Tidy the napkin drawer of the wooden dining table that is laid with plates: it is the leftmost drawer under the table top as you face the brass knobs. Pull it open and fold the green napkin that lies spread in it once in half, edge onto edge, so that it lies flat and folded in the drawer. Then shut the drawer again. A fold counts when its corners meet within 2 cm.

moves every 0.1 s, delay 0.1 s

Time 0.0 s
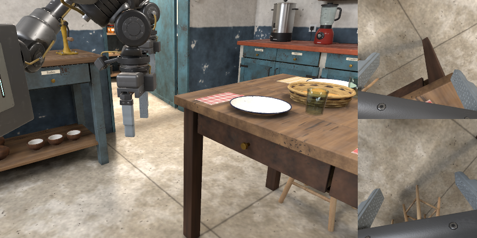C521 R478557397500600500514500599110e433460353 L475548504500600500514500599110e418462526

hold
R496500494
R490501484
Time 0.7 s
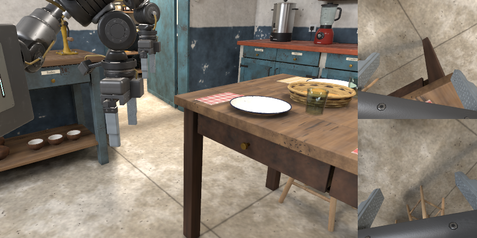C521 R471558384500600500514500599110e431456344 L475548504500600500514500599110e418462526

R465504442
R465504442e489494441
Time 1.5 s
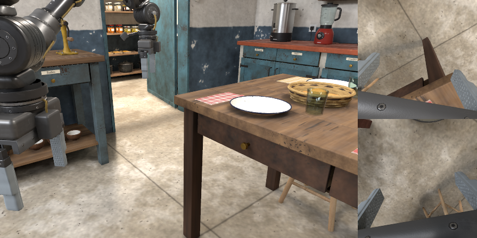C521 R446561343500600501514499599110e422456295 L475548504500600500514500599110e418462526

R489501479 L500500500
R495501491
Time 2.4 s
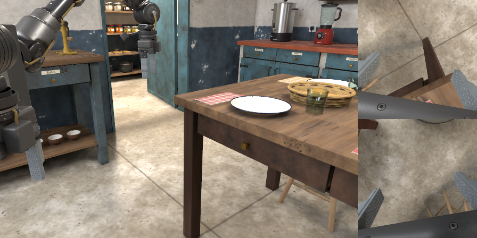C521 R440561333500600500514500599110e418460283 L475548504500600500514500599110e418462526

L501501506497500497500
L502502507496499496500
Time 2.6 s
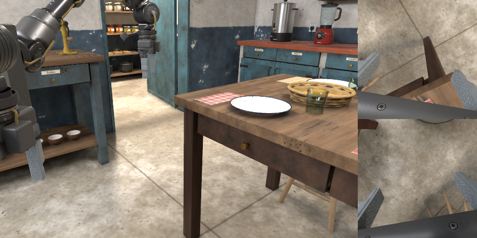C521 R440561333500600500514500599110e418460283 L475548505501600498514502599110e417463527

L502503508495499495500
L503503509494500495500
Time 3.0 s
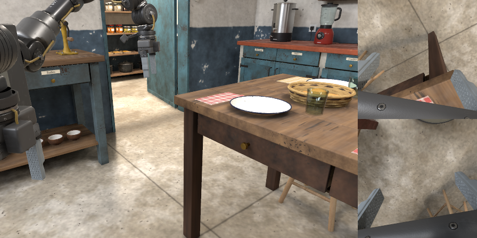C521 R440561333500600500514500599110e418460283 L476549508508599491514508599110e412468533

L505508509492500491500
L507510508491501491500
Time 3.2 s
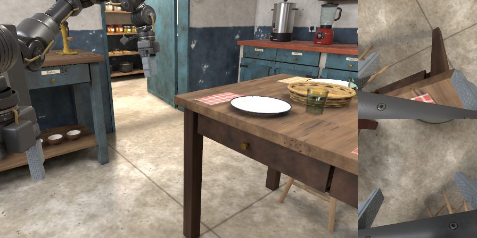C521 R440561333500600500514500599110e418460283 L477551510513598486514513598110e409472537

L509512506490501490500
L511514503489502490500e485540522
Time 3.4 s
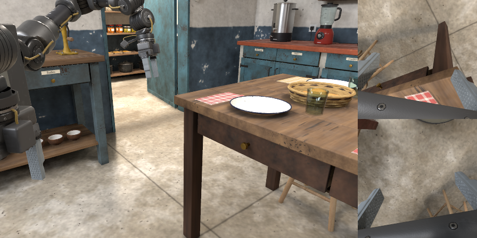C521 R440561333500600500514500599110e418460283 L478553512519596479516518597110e406478542

L513516499489503489500e487545521
L516518495488504488500e491550519
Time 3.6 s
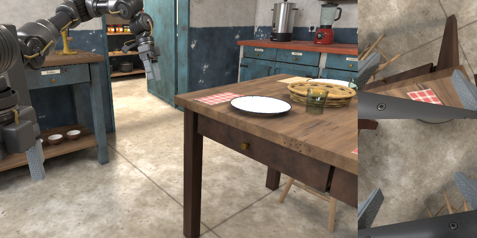C521 R440562333500600500514500599110e418460283 L480555512523594474518522596110e403486546

L519519489488504487500e496556516
L523519482488505487500e501560513
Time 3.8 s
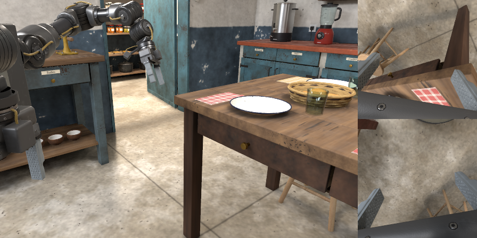C521 R440561333500600500514500599110e418460283 L484559511531588464524530592110e401496550

L527517473488506486500e509562507
L530515465488507486500e515563503
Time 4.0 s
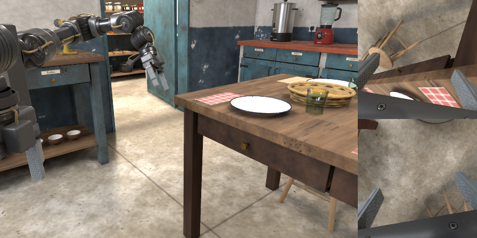C521 R440561333500600500514500599110e418460283 L488563507538581456530535589110e401507552

L534512456488509485500e523564495
L537507447488510484500e531560489
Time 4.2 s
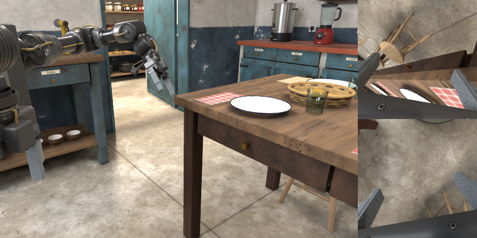C521 R440561333500600500514500599110e418460283 L492565502541576449535538585110e404519553

L539503439490511483500e538555482
L540500431492512482500e544551475
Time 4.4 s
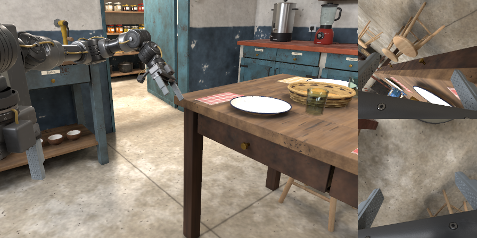C521 R440561333500600500514500599110e418460283 L500567492545567440545541579110e410531551

L541497424496513480500e550545468
L540494420499513479500
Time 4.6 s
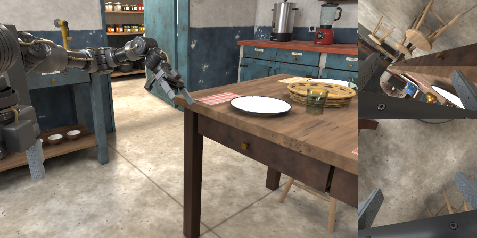C521 R440561333500600500514500599110e418460283 L509567475547555431559538571110e418542546

L538490415502512478500
L534487410504512479500
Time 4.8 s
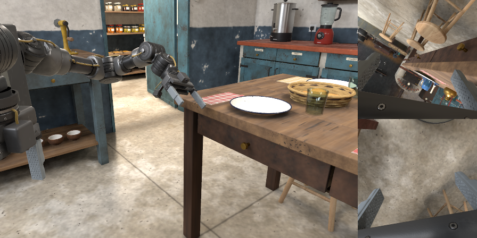C521 R440561333500600500514500599110e418460283 L517566460548548427570529565110e428549539

L525489404508514481500
L510496403513518486500e559496441
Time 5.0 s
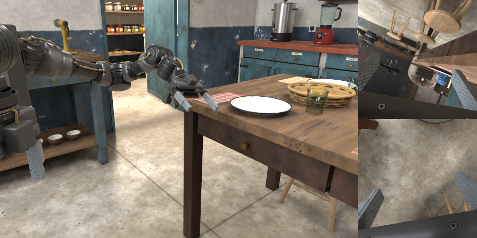C521 R440561333500600500514500599110e418460284 L523563442549544424578516560110e440555529

L496505411519520490500e554478446
L486511424524521493500e549464449
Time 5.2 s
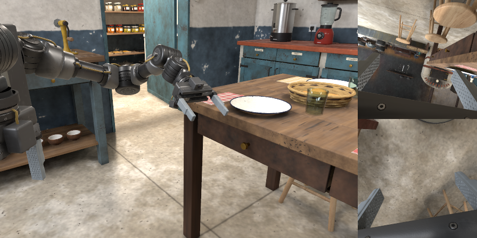C521 R440561333500600500514500599110e418460284 L525562427545545423585507553110e451556517

L483513438526520492500e542459451
L484511449528519491500e537453450
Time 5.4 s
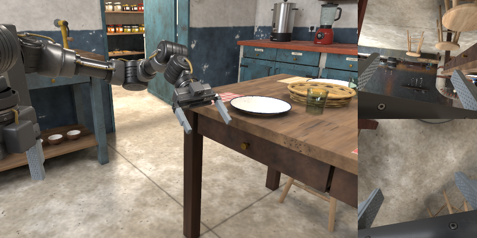C521 R440561333500600500514500599110e418460284 L522565408535558426593492537110e461549507

L488510462530518489500e531447451
L492506473532516487500e525444451
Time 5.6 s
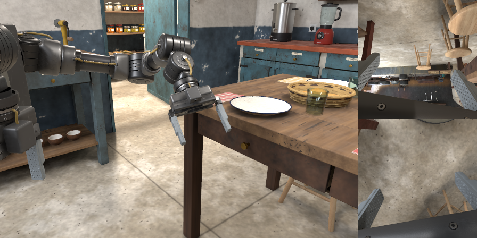C521 R440561333500600500514500599110e418460284 L519567399530569434595480522110e469541498

Re500501500 L497503485533515485500e518440452
L502498494533513484500e512440453
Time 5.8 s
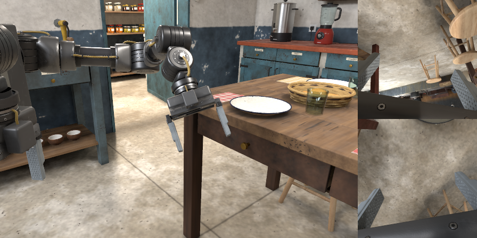C521 R440562333500600500514500599110e418460284 L518568395530576443595470510110e474530488

L506494501532512485500e505438456
L507492502530512487500e500442456
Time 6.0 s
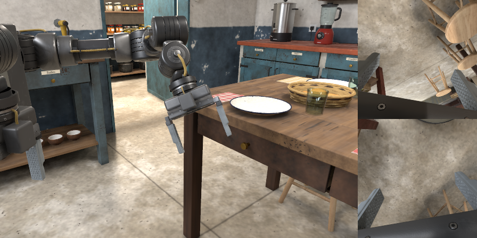C521 R440561333500600500514500599110e418460283 L518568393536585461590458490110e476519479

L508492503526511490500e496449458
L509492504523510492500e492453462
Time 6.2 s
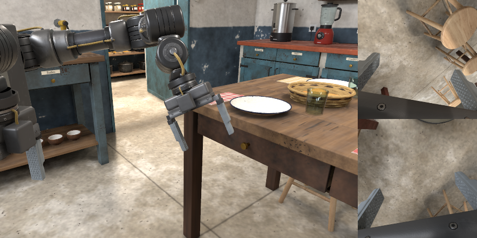C521 R440561333500600500514500599110e418460283 L520566394540588475585454474110e476507471

L511491508521508493500e489457465
L513488512520507493500e487460467
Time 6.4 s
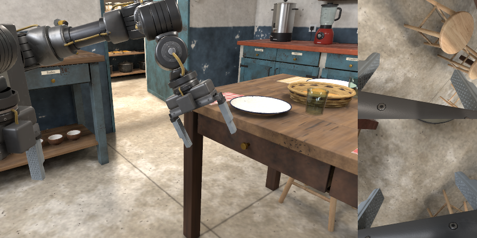C521 R440562333500600500514500599110e418460283 L522565395544589486580454462110e475498463

L514485517520506492500e486464470
L516485525521505492500e486470476
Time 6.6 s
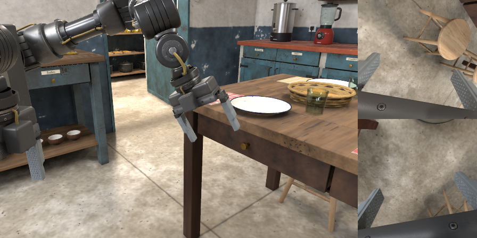C521 R440562333500600500514500599110e418460283 L524562397548588495576456452110e473490457

L517487534522505493500e488477482
L518491543523505494500e491484489
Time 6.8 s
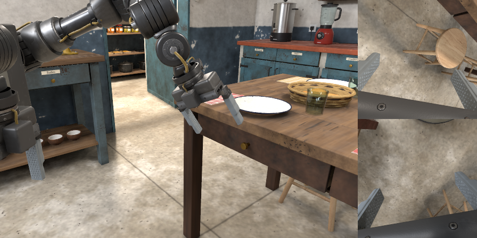C521 R440562333500600500514500599110e418460283 L528559402552585506572460443110e470484452

L517494551524505495500e494488495
L513496554524505496500e497493499
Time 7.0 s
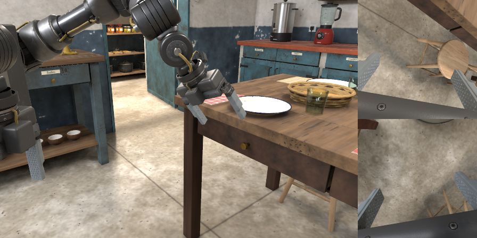C521 R440562333500600500514500599110e418460283 L530558409555582514569465437110e468480450

L510497554524505498500e498495502
L508497548522505499500
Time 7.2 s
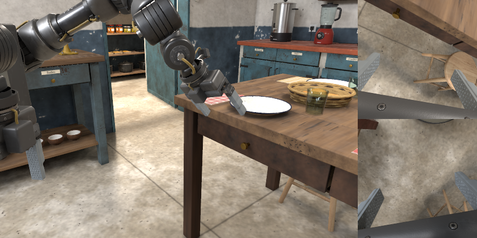C521 R440561333500600500514500599110e418460283 L534557422559576528565476428110e467479450

L506496542519504500500
L505496535516503500500
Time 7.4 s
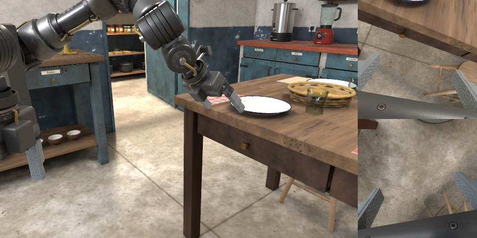C521 R440561333500600500514500599110e418460283 L535557431560571536562487423110e467478450

L503496528512502500500
L502497520509501500500
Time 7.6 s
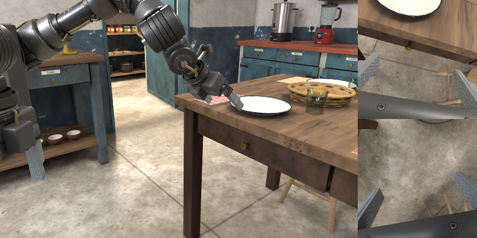C521 R440561333500600500514500599110e418460283 L536556437561567542561495421110e467478451

L501498512505501500500
L500499505503500500500
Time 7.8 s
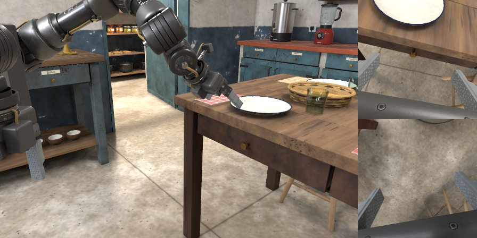C521 R440561333500600500514500599110e418460283 L537555441561565545560499420110e467478452

hold
hold
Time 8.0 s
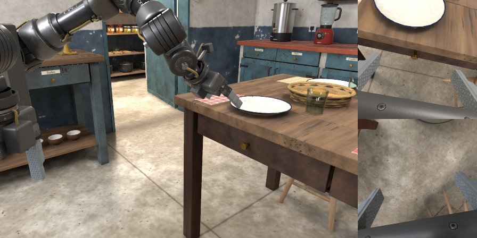C521 R440561333500600500514500599110e418460283 L537555442561564546560500420110e467478452

L500500500
hold
L500504500500500500460
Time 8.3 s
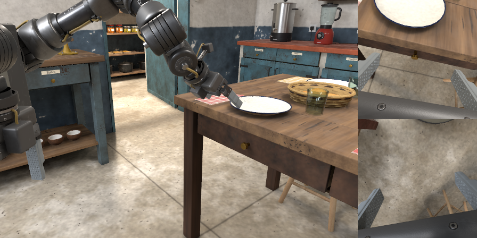C521 R440562333500600500514500599110e418460283 L537555442561564546560500420110e467478452

L500513500500500500460
L500526500500500500460
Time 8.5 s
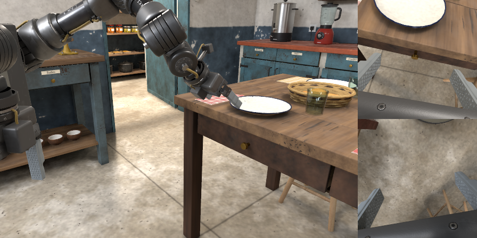C521 R440561333500600500514500599110e418460283 L537556442561564546561500420099e467478452

L500538500500500500460e509522495
L500546501500500500472e511528493
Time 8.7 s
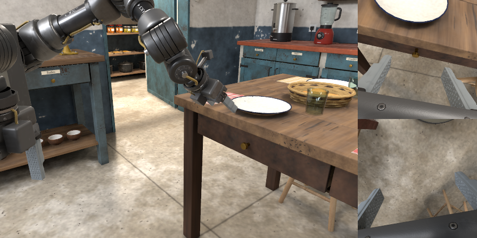C521 R440561333500600500514500599110e418460283 L537562442561564546561500420070e468481451

L500549501e511531493
L500544500e510530494
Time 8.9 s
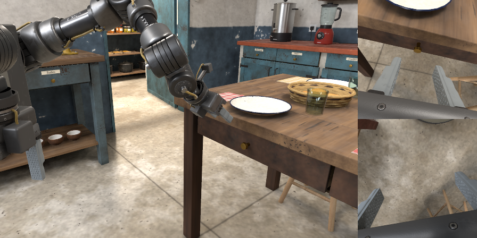C521 R440562333500600500514500599110e418460283 L537569442561564546560500420049e471486450

L500536500e507524495
L499524500
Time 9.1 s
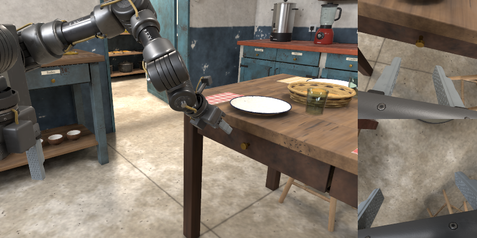C521 R440561333500600500514500599110e418460283 L537579442561564546561500420049e473493448

L499512500
hold
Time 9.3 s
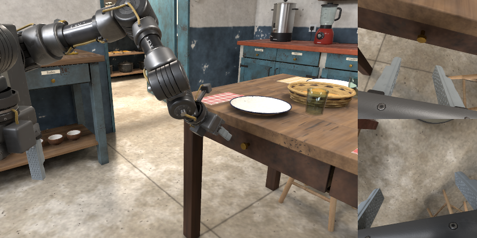C521 R440561333500600500514500599110e418460283 L537584442561564547560500420049e474496447

hold
L509506506
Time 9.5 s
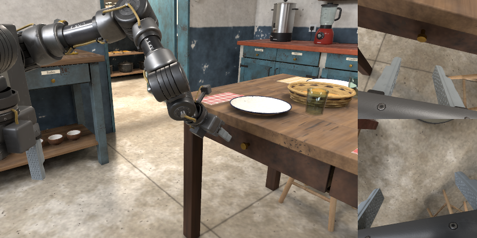C521 R440561333500600500514500599110e418460283 L537584442561564546560500420049e474497447

L519513512e505516512
L529520519500501501500e509530522
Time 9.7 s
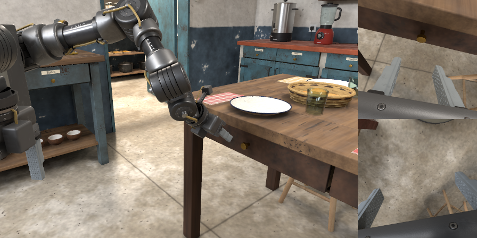C521 R440561333500600500514500599110e418460283 L539585443561564546560500420049e474498447

L534524521e509539528
L536525524e508544526
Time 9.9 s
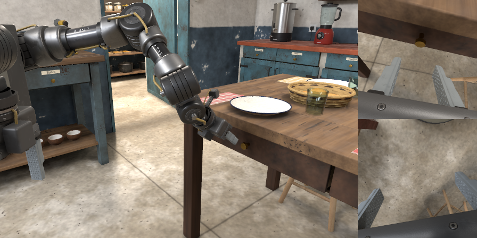C521 R440562333500600500514500599110e418460283 L544589446561565546560501420049e476503451

L536525523e505545520
L531522520e503538513
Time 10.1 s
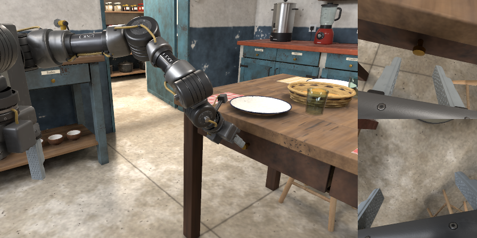C521 R440561333500600500514500599110e418460283 L550593450561565546560501420049e477512456

L524519516e502530510
Re500499500 L517514512e500521507
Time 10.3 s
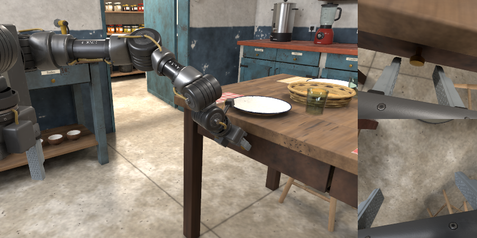C521 R440562333500600500514500599110e418460283 L557599455560565546560501420049e478520458

L512511509
L506508505
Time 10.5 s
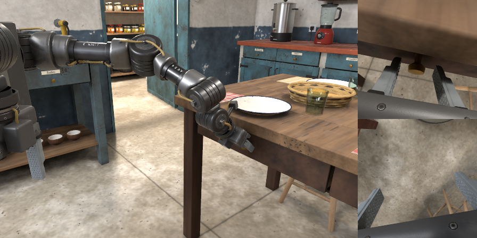C521 R440562333500600500514500599110e418459283 L560601457561565546560501420049e478524459

L503501501
hold
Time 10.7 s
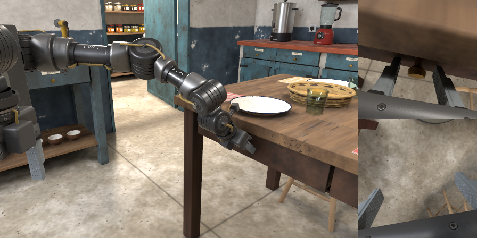C521 R440562333500600500514500599110e418460283 L562603458561565546560501420049e478526459

hold
hold
L500500500500500500460
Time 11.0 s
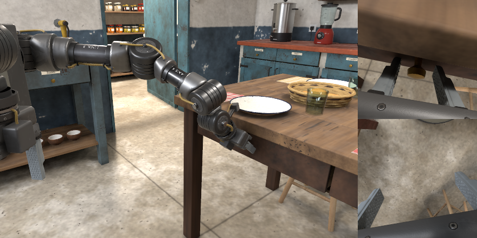C521 R440561333500600500514500599110e418460283 L562603458561565546560501420049e478526459

L500500500500500500460
L500500500500500500460
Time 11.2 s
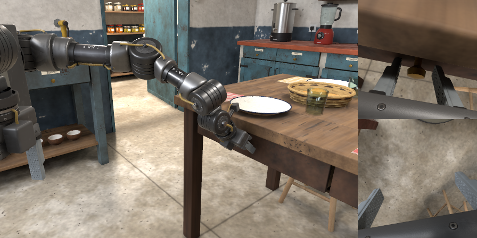C521 R440561333500600500514500599110e418460283 L562603458561565546560501420040e478526459

L500500500500500500467
hold
